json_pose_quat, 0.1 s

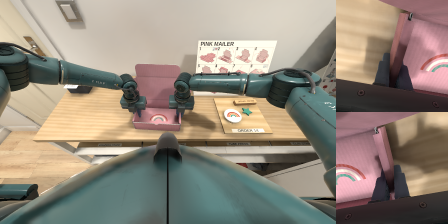R 474 -61 861, 1 0 -100, -6 -100 0, 9. L 485 159 848, 1 0 -100, -7 -100 0, 9. Base. Head 0 53. Camera 102 0 1372, 61 0 -80, 0 -100 0
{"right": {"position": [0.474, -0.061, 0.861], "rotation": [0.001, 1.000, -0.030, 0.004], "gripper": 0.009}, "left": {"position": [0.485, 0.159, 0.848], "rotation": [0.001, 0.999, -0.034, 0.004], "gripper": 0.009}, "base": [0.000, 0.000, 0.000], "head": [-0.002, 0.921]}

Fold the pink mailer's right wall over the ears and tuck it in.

{"right": {"position": [0.475, -0.062, 0.851], "rotation": [0.005, 1.000, -0.026, 0.004], "gripper": 0.006}, "left": {"position": [0.484, 0.160, 0.840], "rotation": [0.000, 0.999, -0.036, 0.001], "gripper": 0.006}, "head": [-0.003, 0.920]}
